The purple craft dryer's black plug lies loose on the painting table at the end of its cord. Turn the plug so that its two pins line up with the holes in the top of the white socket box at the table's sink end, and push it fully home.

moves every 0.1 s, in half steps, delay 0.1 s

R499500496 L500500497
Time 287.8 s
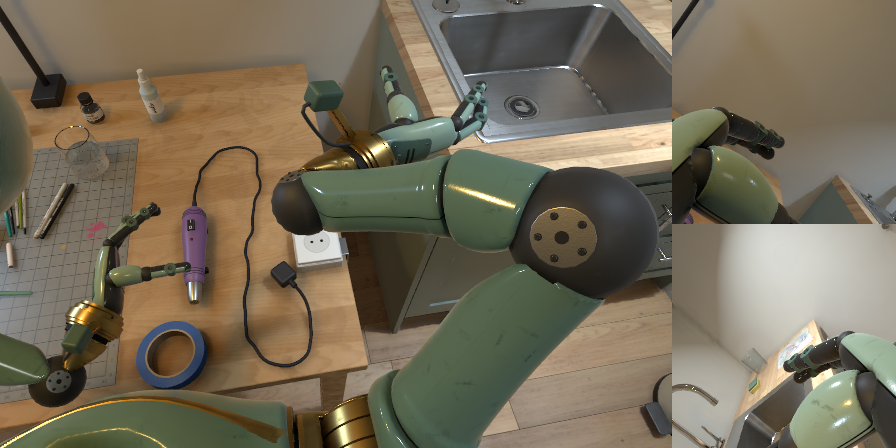C557 R523580344519500598598507481081t513490603i518589604m503590605e531555281 L442629325582502557556511418081t513510603i518411604m503411605e379601287

Re506510511
R499498498e518522521
Re525530526
Rt500503501i500497501m500497500e518526521 L499500498
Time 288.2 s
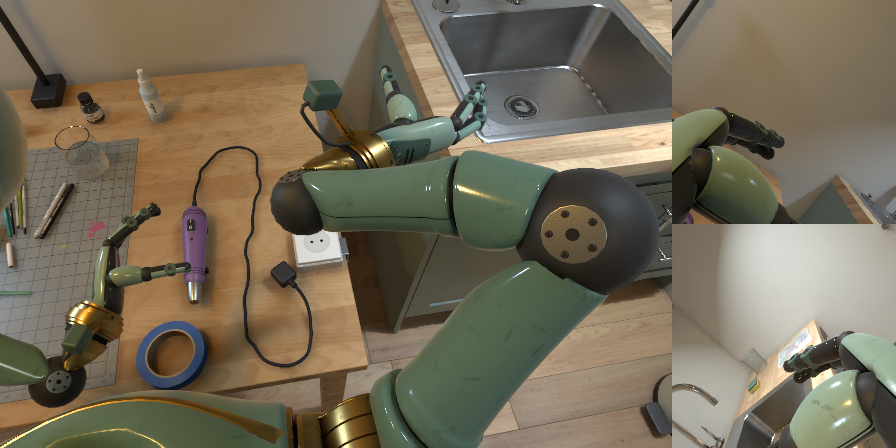C557 R523580344520501598598507480081t513490603i518589604m503590605e534558284 L443629325582502557556511418081t513510603i518411604m503411605e379601287

R494508502501492492500t500511501i500489501m500488500
R488516507502484483500t500512501i500489501m500488500e489496506
R481522512504478475500t500512500i500488500m500488500e482492509
R476526515503474468500t500502500i500501500m500499500
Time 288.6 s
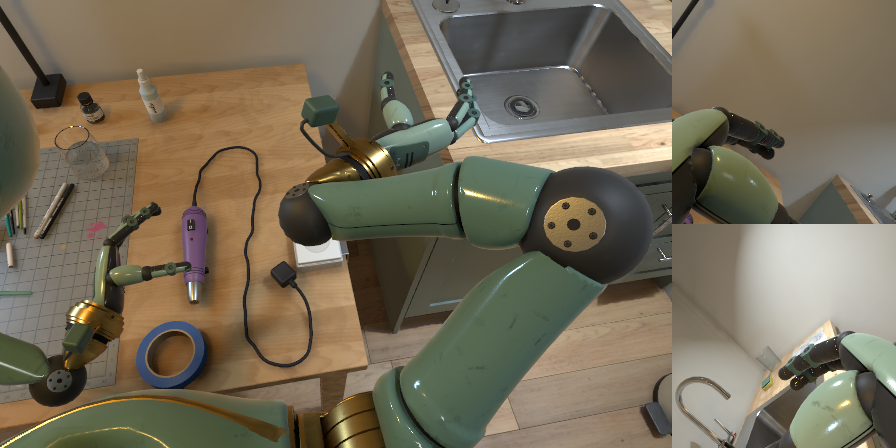C557 R520583347506497600600492494061t513503605i518576605m503577605e534559286 L442629325582502557556511418081t513510603i518411604m503411605e379601287

R472532516503470458500t500510500i500494500m500497500
R470536517504468449500t500503500i500499500m500499500
R468540514504468445500t500512500i500492500m500495500
R466540511504468442500t500499500i500500499m500498500
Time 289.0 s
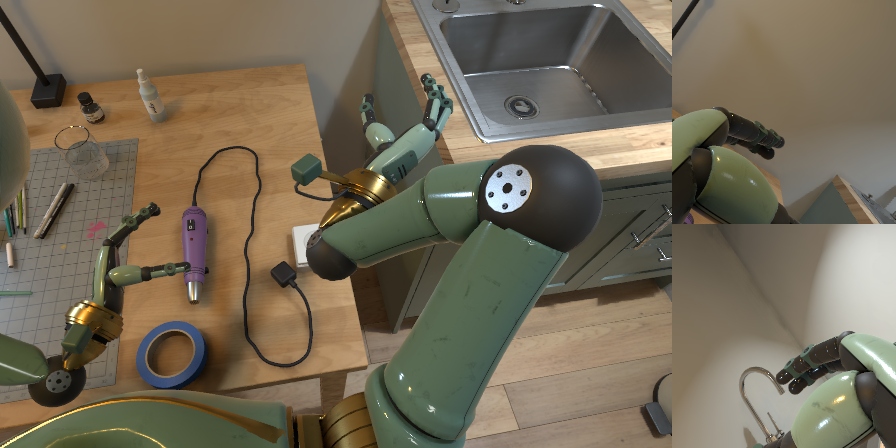C557 R513591351484496599590459513054t513508605i518574606m503575605e527561293 L442629325582502557556511418081t513510603i518411604m503411605e379601287

R465540506504470442500t500504500i500497500m500498500e461522542
R465540504504474442500t500495500i500501500e512544533
R468542501506476441500e541552524
R473544498507476440500e523544520
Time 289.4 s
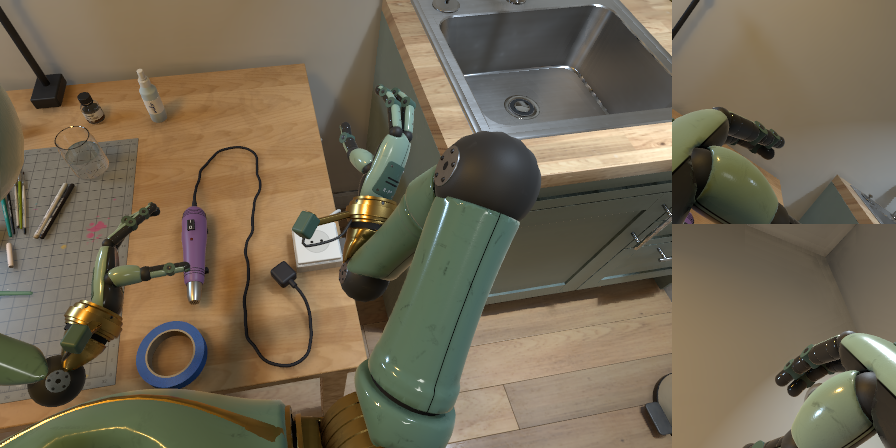C557 R504602352462506592554420527054t513507605i518572606m503573605e527569300 L442629325582502557556511418081t513510603i518411604m503411605e378601287

R471548494509476438500e507534520
R468550494509476438500e505530516
R467552492509476438500e507528512
R470554490512476439500e510526510
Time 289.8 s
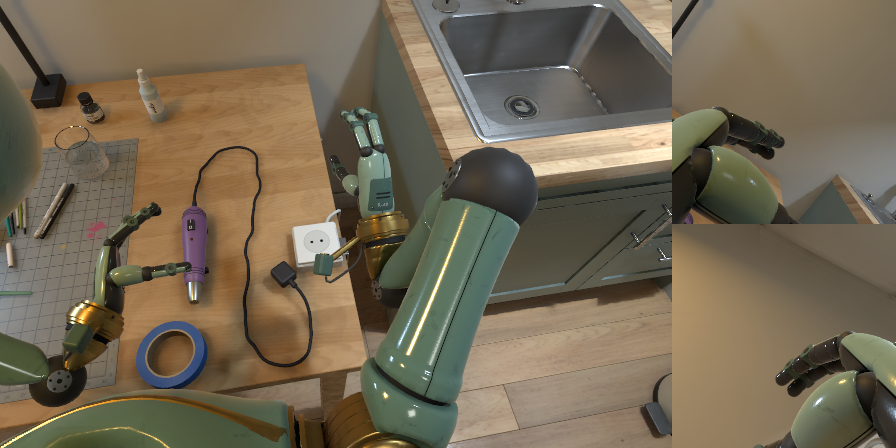C557 R497614351453521586506404526055t513506605i518573606m503573605e529576304 L442629325582502557556511418081t513510603i518411604m503411605e379601287

R475556486513474440500e512524506
R475560484513474440500e512520503
R477562482513474440500e516522501
R481564482514472439500e500518507
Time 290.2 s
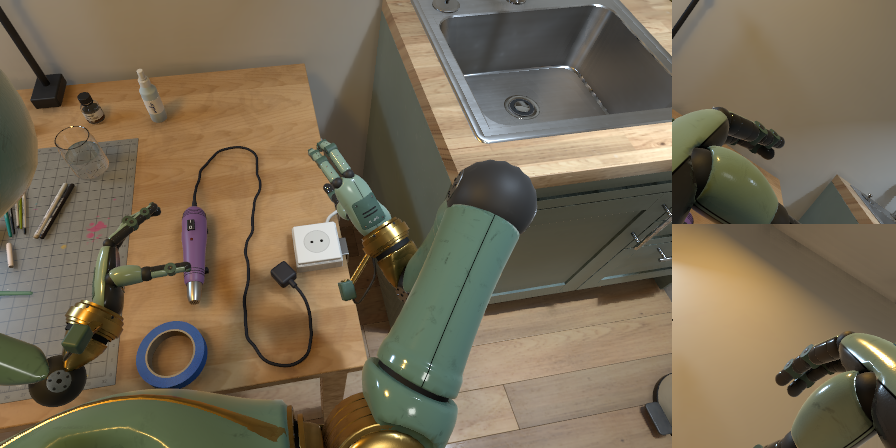C557 R493626349449533580464408515055t513506605i518573606m503573605e532581305 L442629325582502557556511418081t513510603i518411604m503411605e378601287

R484568479516470441500e474514519
R484570479515470444500
R486570478516468445500
R491572474518466444500
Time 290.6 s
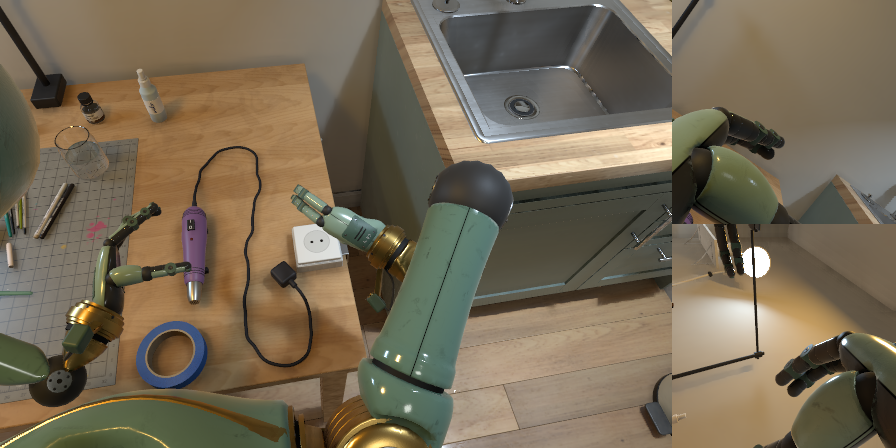C557 R490642344449545573427432491055t513506605i518573606m503573605e526584309 L442629325582502557556511418081t513510603i518411604m503411605e378601287

R495572474518464447500
R498572471517464450500
R501572472518462451500
R502570473517460452500
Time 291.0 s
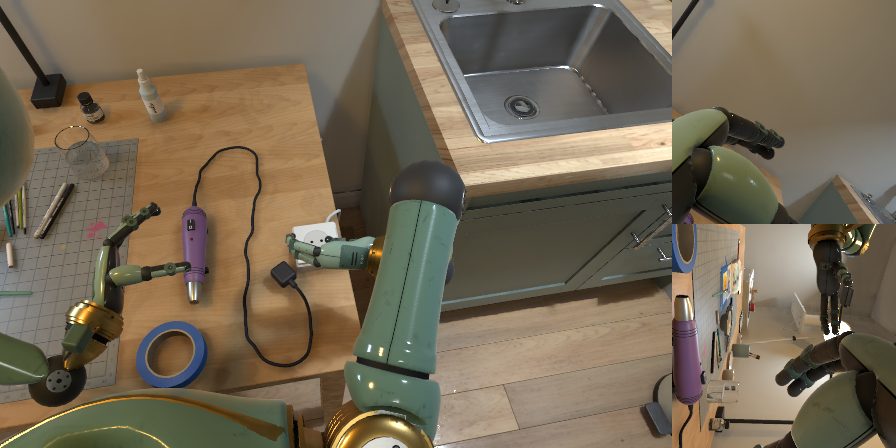C557 R490659339449555566414468460055t513506605i518573606m503573605e518590313 L442629325582502557556511418081t513510603i518411604m503411605e379601287

R504562475514462459500
R505552476513468468500
R506542481509474476500
R506532485506478481500
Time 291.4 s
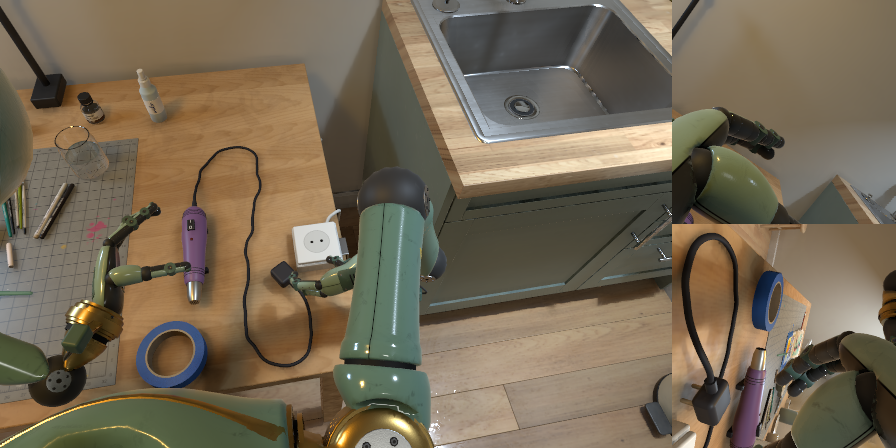C557 R491673334448563557424497435055t513506605i518573606m503573605e512595314 L442629325582502557556511418081t513510603i518411604m503411605e379601287

R503518490503486488500
hold
hold
hold
hold
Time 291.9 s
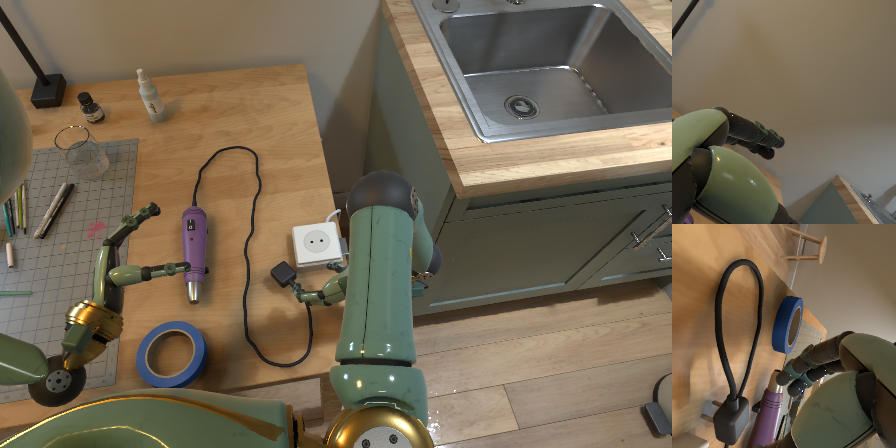C557 R491674333448564556427500432055t513506605i518573606m503573605e510595315 L442629325582502557556511418081t513510603i518411604m503411605e379601287

hold
R499498496
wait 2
R486506498t500501500i500499500m500497500
R473514500500502500500t500504500i500496500m500495500
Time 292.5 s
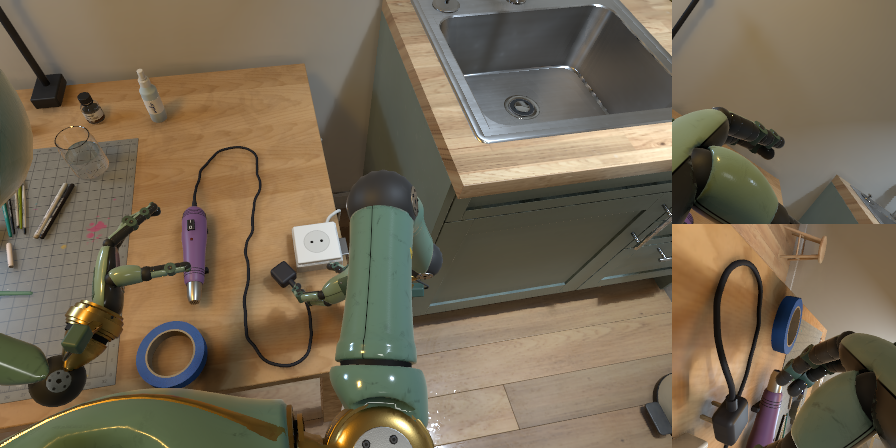C557 R490675333448564556427500432054t513506605i518572606m503573605e509596315 L442629325582502557556511418081t513510603i518411604m503411605e379601287

R464518505m500495500
R458522507i500496500
R458526511t500499500i500500499m500499500
R462528516502502499500t500506499i500496499m500497499
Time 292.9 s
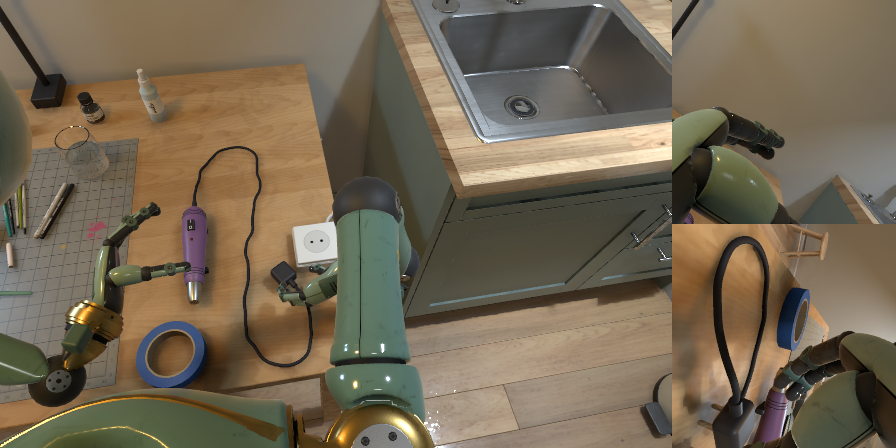C557 R482680335448565556426500432047t513509605i518568605m504568605e505600315 L442629325582502557556511418081t513510603i518411604m503411605e379601287

R472528516t500502500i500499500m500499500
R481526514t500507499i500495500m500497499
R486520511t500499500i500501500m500501500
R490512507t500499500i500501500
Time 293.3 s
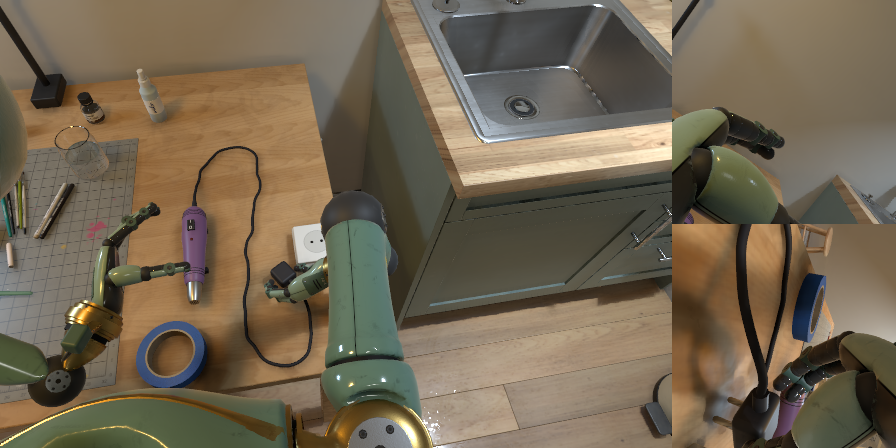C557 R476686339449564557426500433041t513513604i518566605m504566605e503605315 L442629325582502557556511418081t513510603i518411604m503411605e379601287

R495506504
hold
hold
Rt500504500i500496500m500496500
Rt500505500i500495500
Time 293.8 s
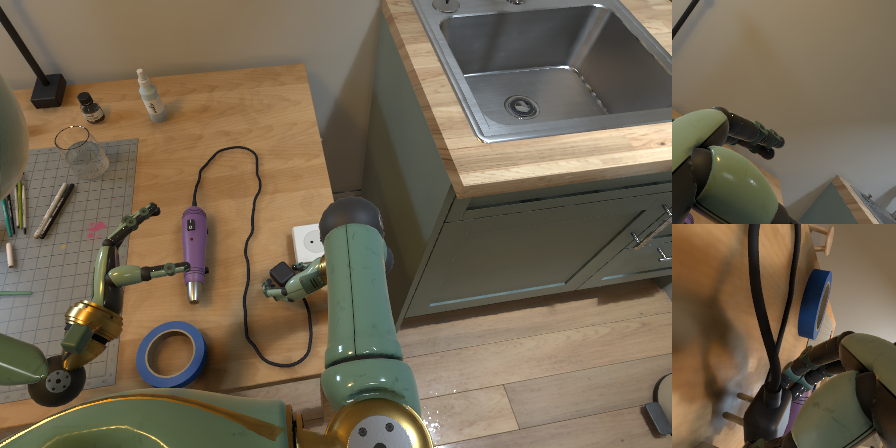C557 R476687340449564557426500433041t513513605i518566605m504566605e503607315 L442629325582502557556511418081t513510603i518411604m503411605e379601287

Rt500505500m500496500
Rt500505500i500495500m500496500
Rt500504500i500495500m500496500
Rt500499500i500501500m500496500
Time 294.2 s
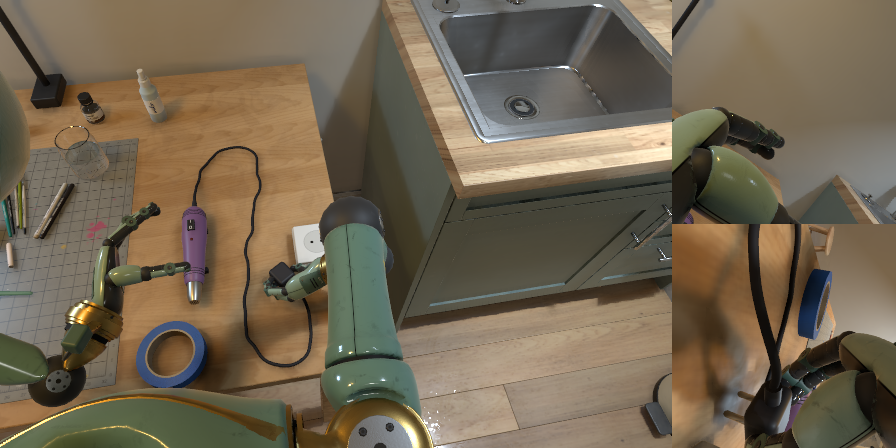C557 R476687340449564557426500433034t513516605i518562605m504562605e503607315 L442629325582502557556511418081t513510603i518411604m503411605e379601287

Rt500504499i500498500m500499500
Rt501514497i500493498m500498499
Rt502523494i500486497m500495498
Rt502523494i499485496m500493498
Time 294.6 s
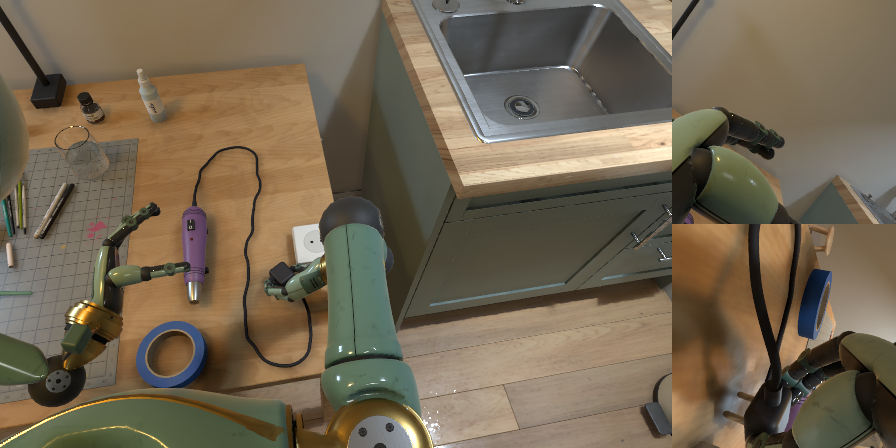C557 R476687340449564557426500433031t513517604i518561605m504562605e503607315 L442629325582502557556511418081t513510603i518411604m503411605e379601287

Rt502523494i499485496m500492498
hold
hold
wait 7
R500496497
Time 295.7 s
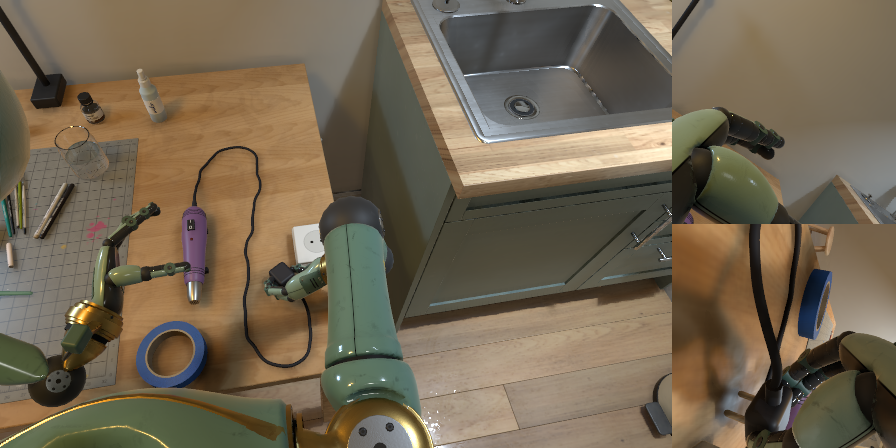C557 R476687340449564557426500433031t513518604i517561605m503561605e503607315 L442629325582502557556511418081t513510603i518411604m503411605e379601287

R500488497
R500476497
R502462499
R504454502
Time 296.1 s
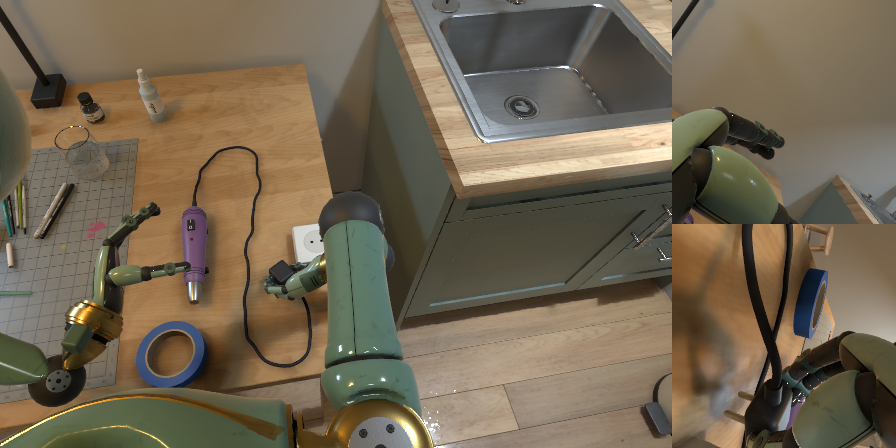C557 R476683340449564557426500433031t513518604i517561605m503561605e502601315 L442629325582502557556511418081t513510603i518411604m503411605e379601287

R506456505
R506464508
R505480504
hold
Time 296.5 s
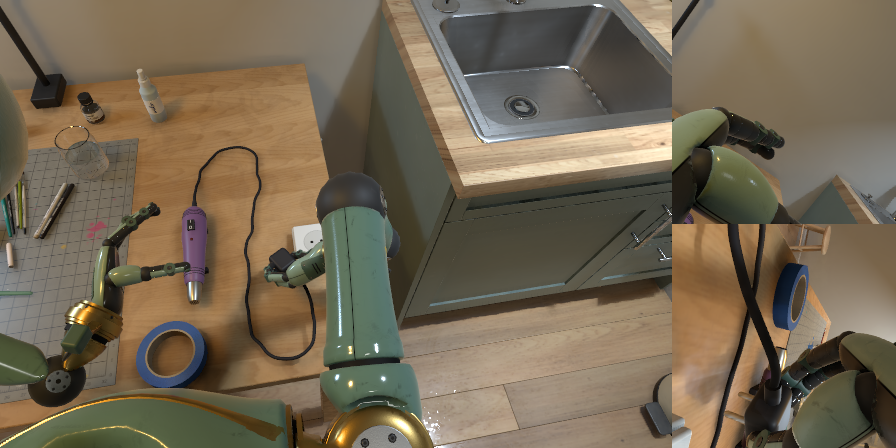C557 R477674342449564557426501433031t513518604i517561605m503561605e502595315 L442629325582502557556511418081t513510603i518411604m503411605e379601287

R500498497
hold
R500498500500502500500
R506498505500510500500
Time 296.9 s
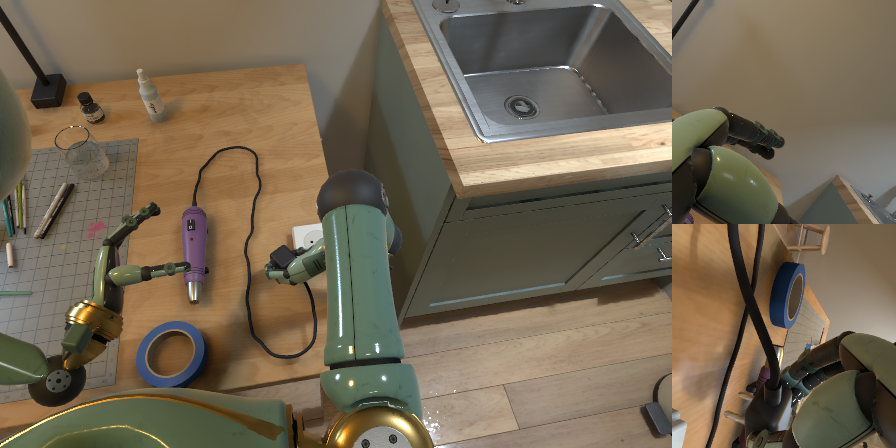C557 R478674342449564557425500433031t513518604i517561605m503561605e502595315 L442629325582502557556511418081t513510603i518411604m503411605e379601287

R511496512500518500500
R519494518500526500500
R525492526500534500500
R528492531500540500500
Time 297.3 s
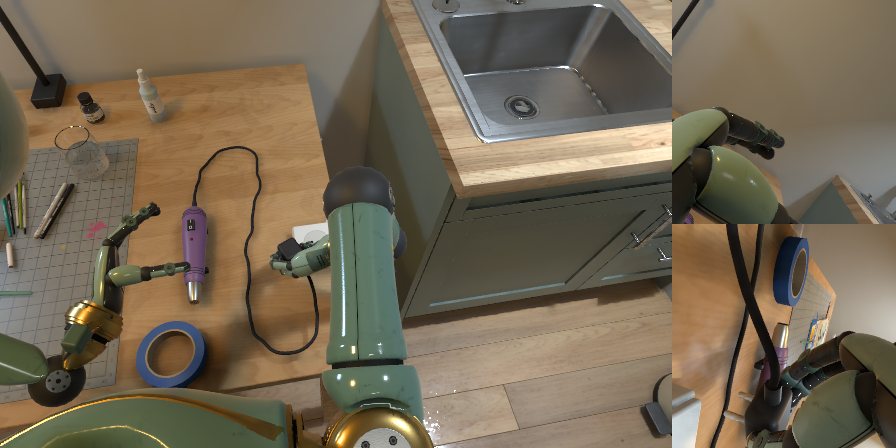C557 R482673347461564566414500449030t513518604i517561605m503561605e505593315 L442629325582502557556511418081t513510603i518411604m503411605e379601287

R530494533500542500500
R526498531500538500500t501522493
R523504528500532500500
R518510521500524500500
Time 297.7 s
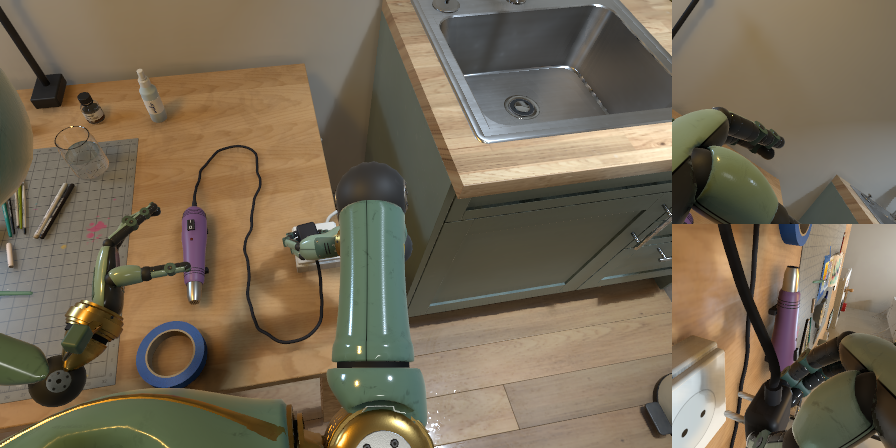C557 R489673355481565574403500476030t513518604i517561605m503562605e507592314 L442629325582502557556511418081t513510603i518411604m503411605e379601287

R514514515500516500500
R508508507502510499500
R502502499
hold
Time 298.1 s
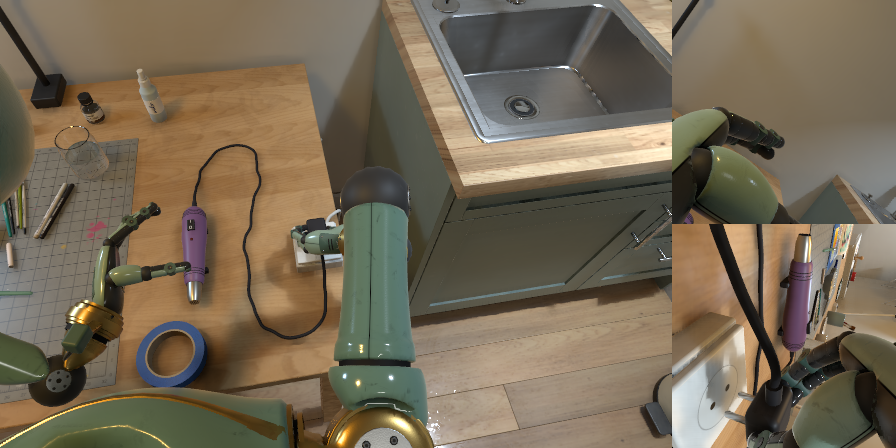C557 R491675357488565575401500484030t512518604i517561605m503562605e508594315 L442629325582502557556511418081t513510603i518411604m503411605e379601287

hold
hold
R499504498500498503500
R499510498501498504500
R499510498
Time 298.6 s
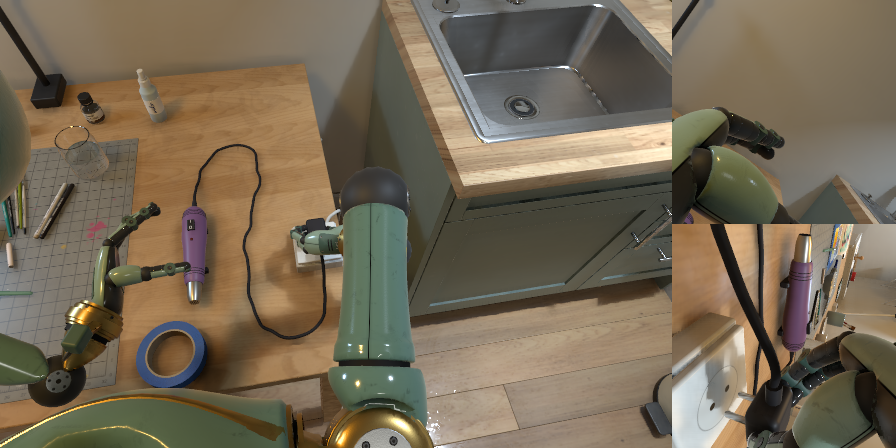C557 R491676357486564575401499483030t512518604i517561605m503562605e509596315 L442629325582502557556511418081t513510603i518411604m503411605e379601287

R498508497
R499508496
R499510496
R499510498
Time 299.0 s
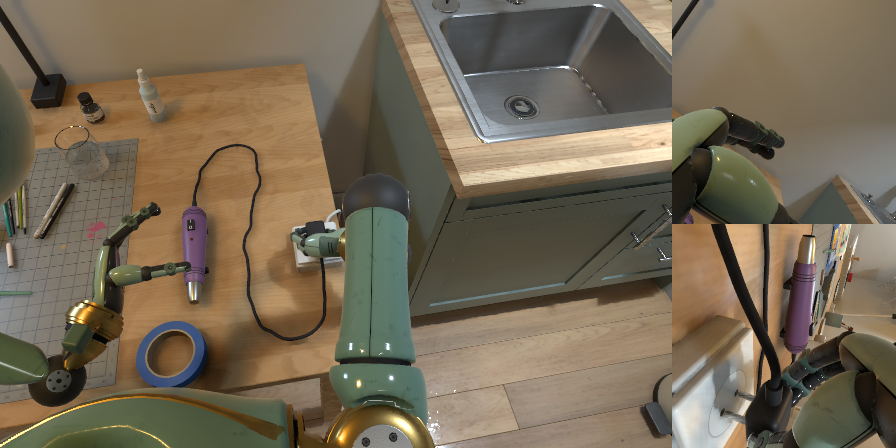C557 R491678357486564576401498483030t512518604i517561605m503562605e509598315 L442629325582502557556511418081t513510603i518411604m503411605e379601287

R499510498
hold
hold
R499504498
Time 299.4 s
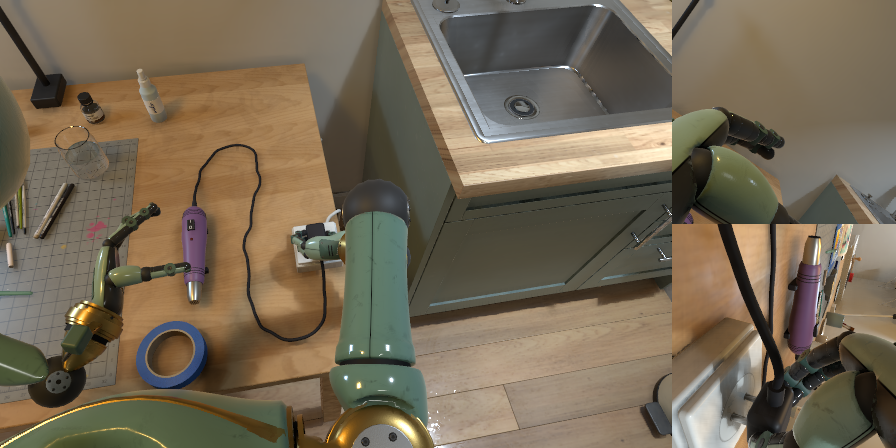C557 R491679357486564576401498483030t511518604i517561605m503562605e509599315 L442629325582502557556511418081t513510603i518411604m503411605e379601287

hold
R500502497498498501500t504527492i500482495m501490497
R502504499498498504500t506539482i500473490m501485494
R502508499499500506500t507543479i499470488m501483494
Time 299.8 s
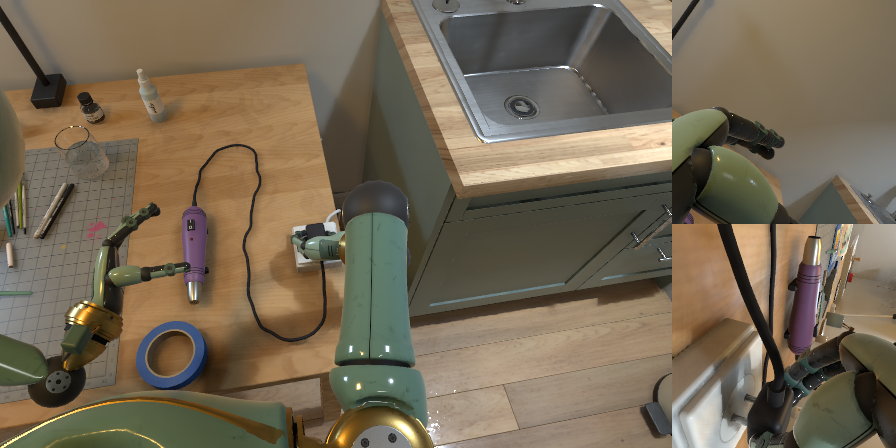C557 R491679357485564575402497482030t511518604i519560605m504562605e509600315 L442629325582502557556511418081t513510603i518411604m503411605e379601287

R502510499499500506500t507544477i498470487m500482493
R502512499498500504500
R503514500498500507500t509543477
R501514502499498508500
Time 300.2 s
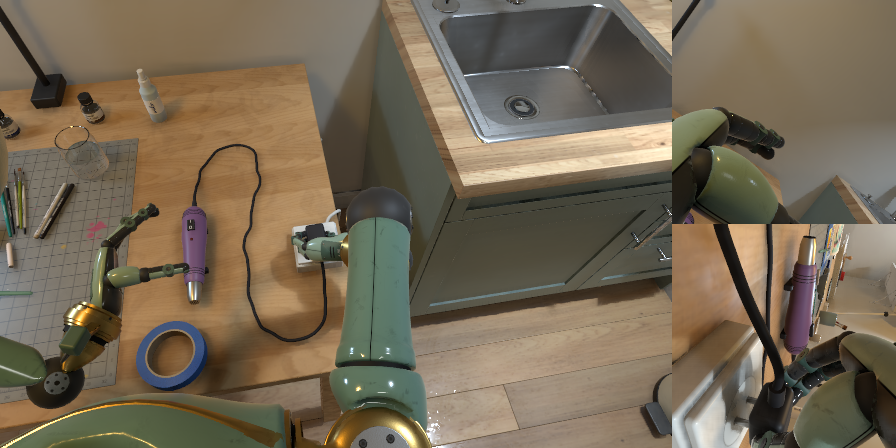C557 R491681357483564575402493483029t509519604i517560605m503561605e511603315 L442629325582502557556511418081t513510603i518411604m503411605e379601287

R501514502499498508500
R501516502497500510500
R500518503496500508500
R500522503496500505500
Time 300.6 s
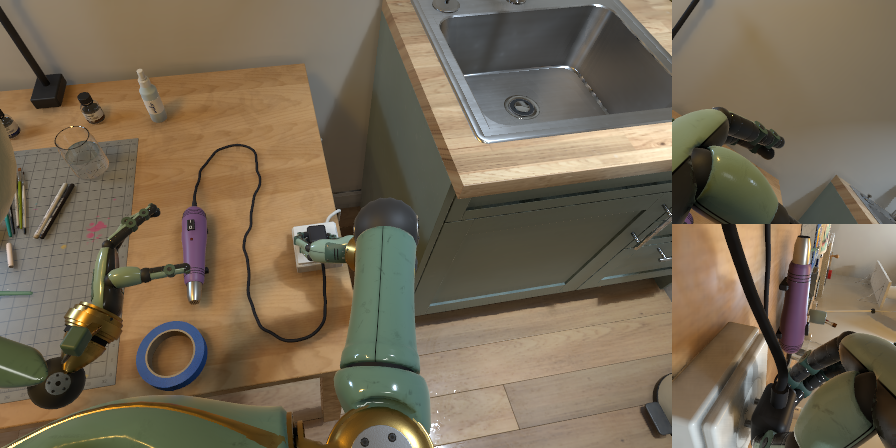C557 R491682357478563575402486483029t508519604i516560605m502562605e513607314 L442629325582502557556512418081t513510603i518411604m503411605e379601287

R501524504t510543477i501470487m502483494
R501526504497498502500
R499526506
R499522506
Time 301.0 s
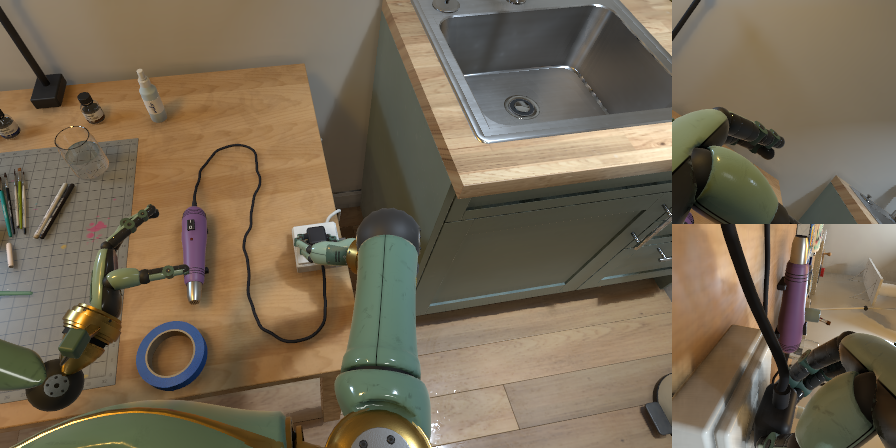C557 R491684357476562575403483483029t506520603i518560605m504563605e513610314 L442629324582502557556512418081t513510603i518411604m503411605e379601287

R501522504
hold
hold
R499520506496498495500
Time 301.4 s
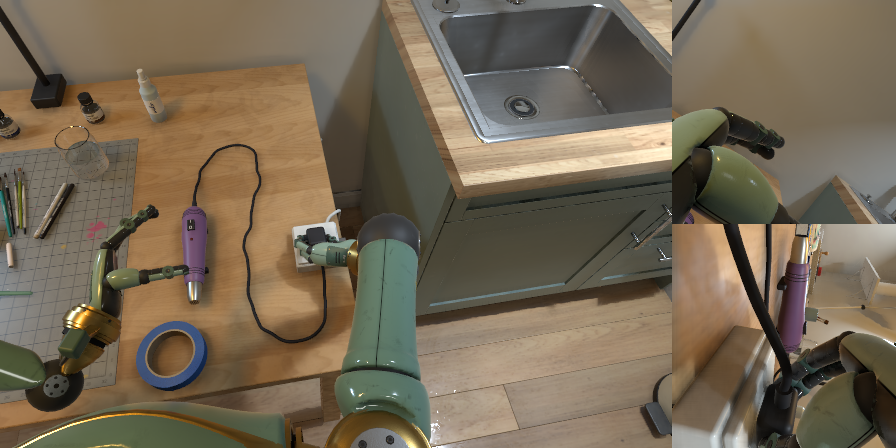C557 R491684357477562575403483484029t505520603i518560605m504563605e513610314 L442629324582502557556512418081t513510603i518411604m503411605e379601287

R498514504498498491500 L502502506
R498506504499498488500
R498500504499496488500
R497496502500496487500
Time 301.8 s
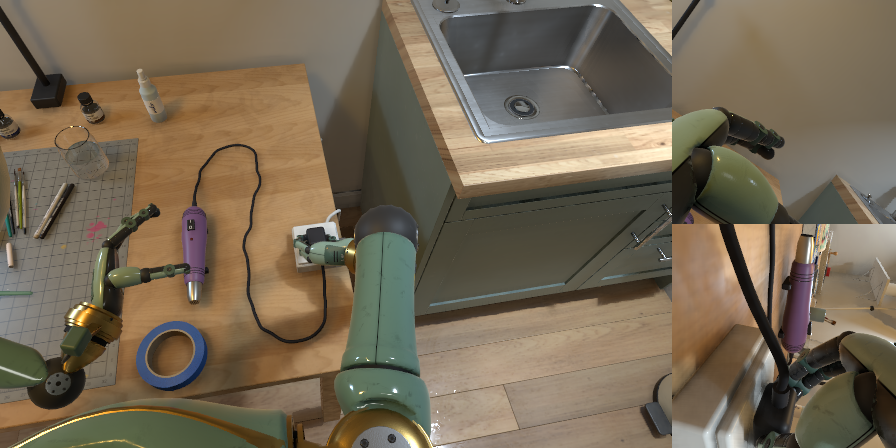C557 R491683357480563575402488483029t508520603i518560605m504562605e512607314 L442629325582502557556511418081t513510603i518411604m503411605e379601287

R497494500500498490500
R497494500501500494500
hold
R499496498
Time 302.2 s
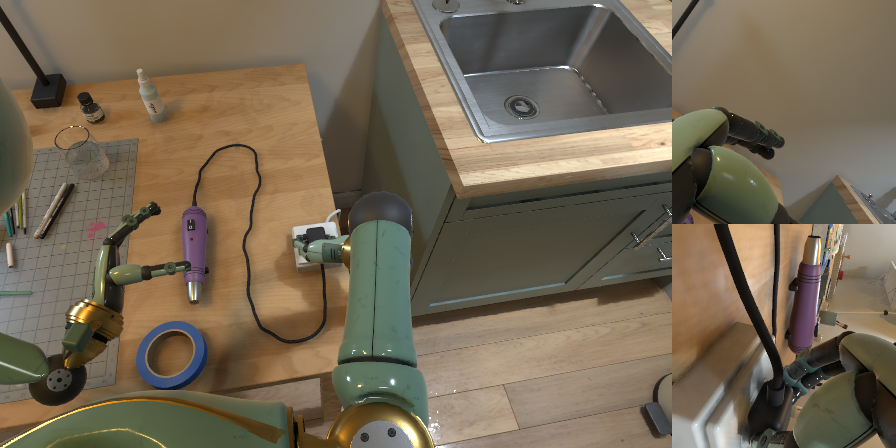C557 R491683357483564575402493483029t511519604i519560605m505562605e510604315 L442629326582502557556511418081t513510603i518411604m503411605e379601287

hold
Rt506544477i498470487
Rt503535486i498477492m499487496
R499498498t501513497i499492498m500496499
R499498496t500499500i500501500m500501500
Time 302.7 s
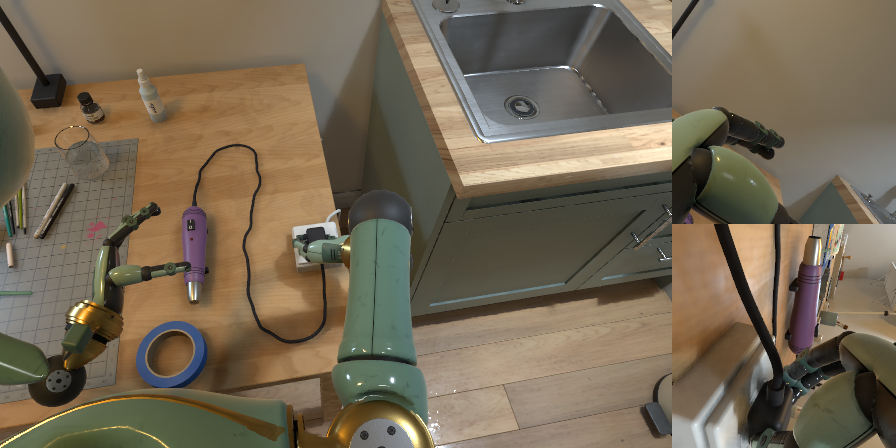C557 R491683357483564575402493483030t510519604i518560605m504562605e510604315 L442629325582502557556511418081t513510603i518411604m503411605e379601287

Rt501498500i501502500m501502500
Rt500497500i501503500m500503500
Rt500497500i501504500m500504500
R499496496t501493500i500506500m500506500
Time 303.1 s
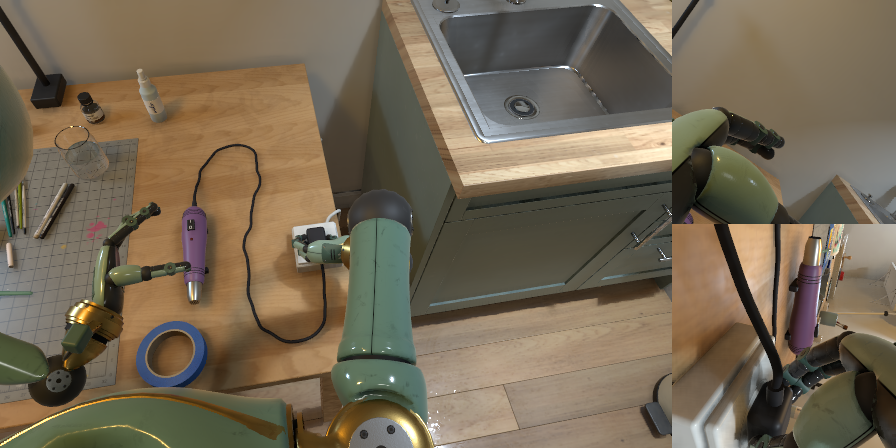C557 R491683357483564575402493483036t511515604i519563605m505564605e510603315 L442629325582502557556511418081t513510603i518411604m503411605e379601287

R500488493t501487500i499513500m499513500
R500478490t502495500i499506500m499505500
R501466484t501491500i499511500m499511500
R503458478t501497500i500505500m499505500
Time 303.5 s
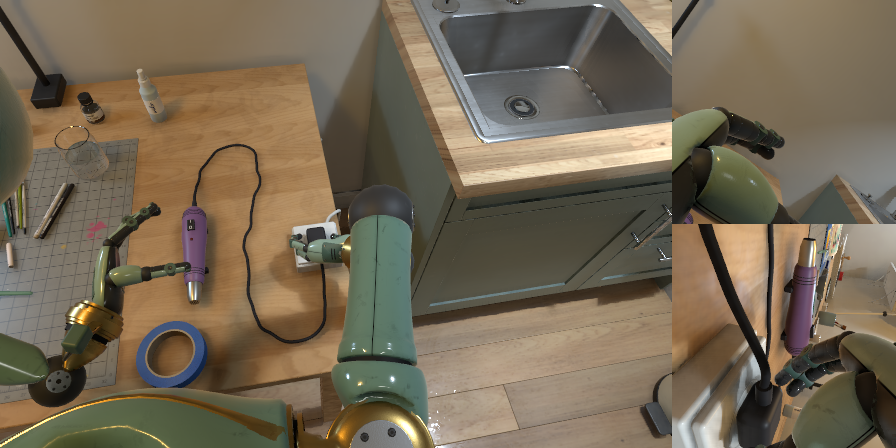C557 R491678355483564575402493483055t512506604i518574605m504574606e510598315 L442629325582502557556511418081t513510603i518411604m503411605e379601287

R506452465t500488501i500512500m500513500
R509448456t500486499i500510499m500512499
R511450452i500509499m500510500
R510456453
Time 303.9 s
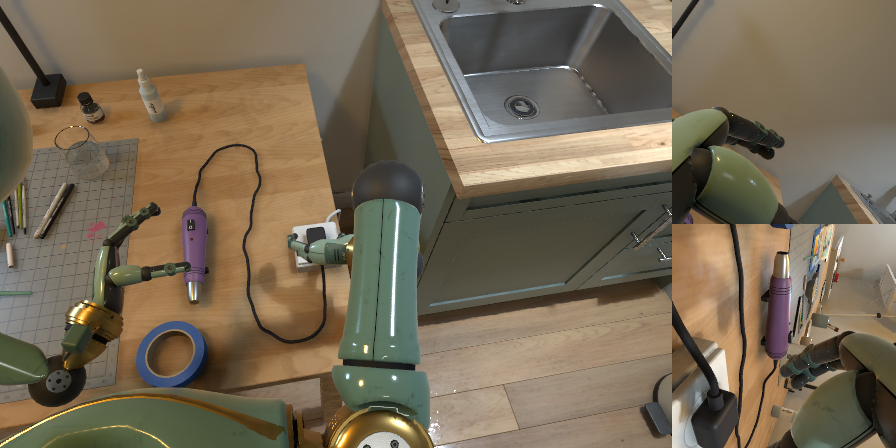C557 R493668348483564575402493483080t512494604i518586605m504587605e511586313 L442629325582502557556511418081t513510603i518411604m503411605e379601287

R507464460m500501500e510464487
R506472468
R504486482
hold
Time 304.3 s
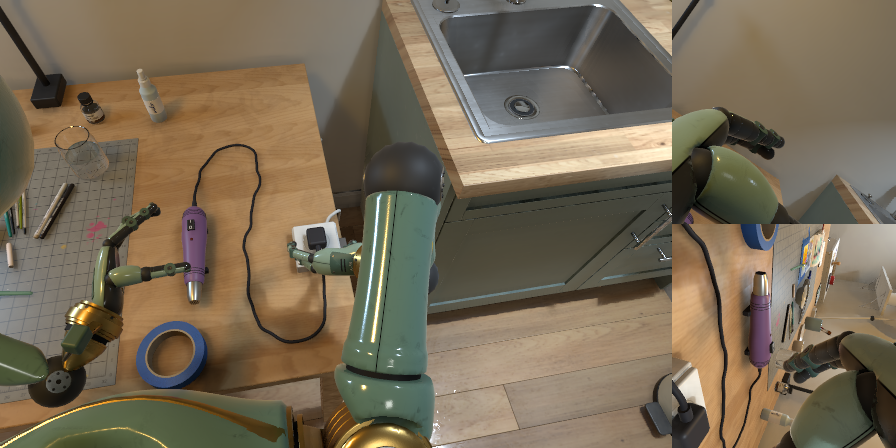C557 R495661340483564575402493483081t512490603i518589604m504589605e513580311 L442629325582502557556511418081t513510603i518411604m503411605e378601287

hold
hold
hold
hold
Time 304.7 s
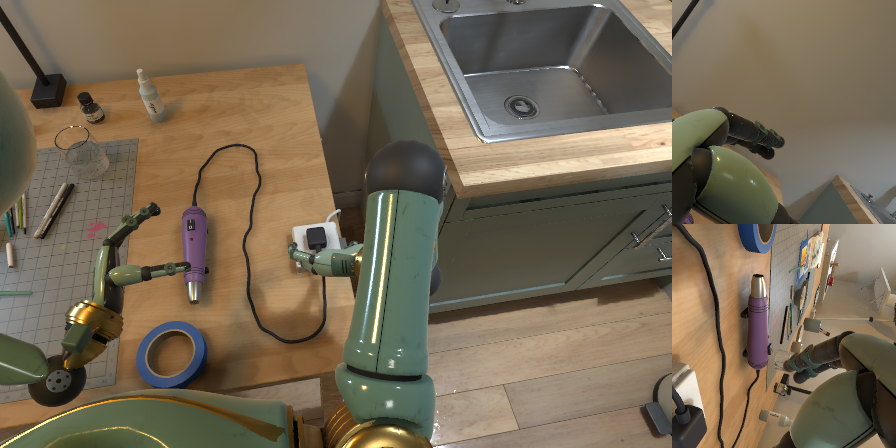C557 R495661340483564575402493483081t512490603i518589604m504589605e513580311 L442629325582502557556511418081t513510603i518411604m503411605e378601287

hold
hold
hold
hold
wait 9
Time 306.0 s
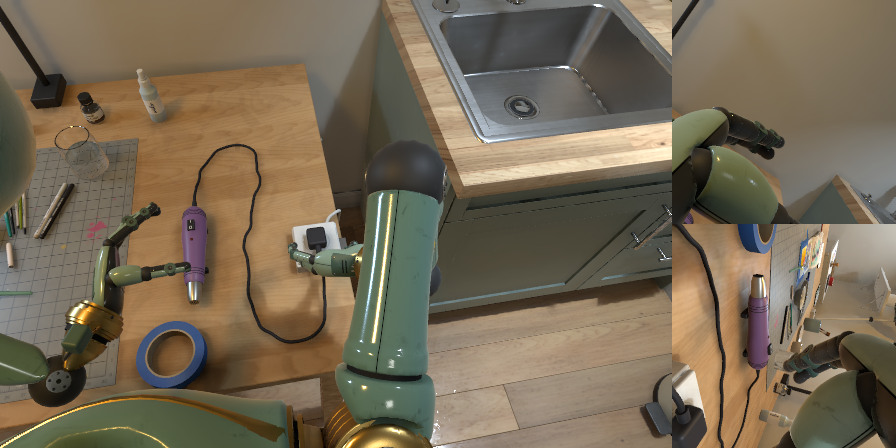C557 R495661340483564575402493483081t512490603i518589604m504589605e513580311 L442629325582502557556511418081t513510603i518411604m503411605e378601287

hold
hold
hold
hold
hold
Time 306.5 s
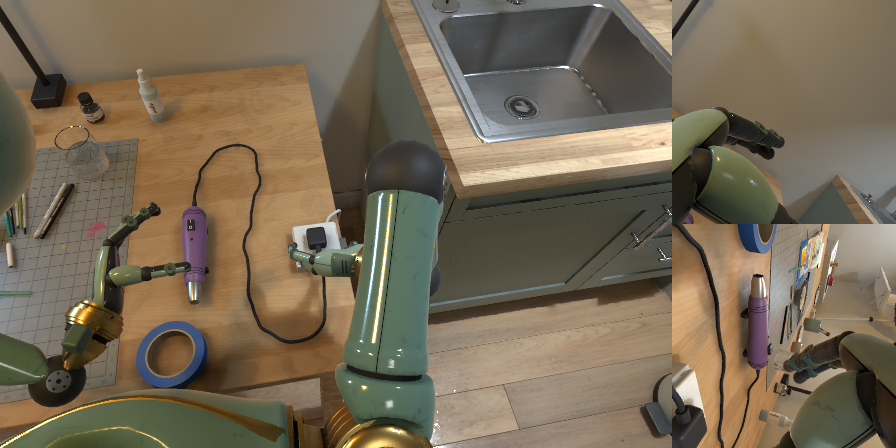C557 R495661340483564575402493483081t512490603i518589604m504589605e513580311 L442629325582502557556511418081t513510603i518411604m503411605e378601287

done
